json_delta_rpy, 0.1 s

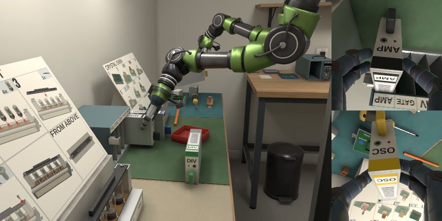R 451 -456 1056, 35 24 -91, -57 82 0, 28, tips 0 -24 145, 12 21 146, -12 21 146. L 592 107 943, 48 -4 -88, 1 100 -4, 42, tips 0 30 145, 12 -29 147, -12 -29 147. Base. Camera 364 1003 1286, 16 -94 -31, -99 -17 -2

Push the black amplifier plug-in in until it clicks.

{"right": {"grip": 0.10}, "left": {"position": {"x": -13.4, "y": 2.4, "z": 0.4}}}
